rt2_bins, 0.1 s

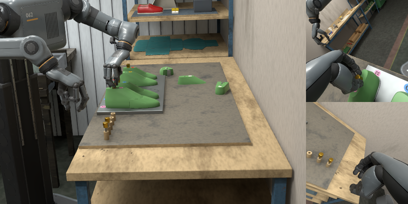R 561 -320 169, 0 0 -100, 94 35 0, 25, tips 17 26 123, 25 67 125, 6 67 124, -13 40 66. L 430 57 127, 1 -2 -100, 0 100 -2, 10, tips 17 -33 123, 25 -60 125, 6 -60 125, -14 -43 56. Base. Camera 1518 -1314 634, -52 79 -32, 84 54 -4

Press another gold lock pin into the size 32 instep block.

0 128 128 128 128 128 128 188 128 128 128 128 128 128 128 128 128 128 128 128 128 128 129 128 128 128 224 128 129 128 128 127 128 128 126 128 128 128 128 128 128 128
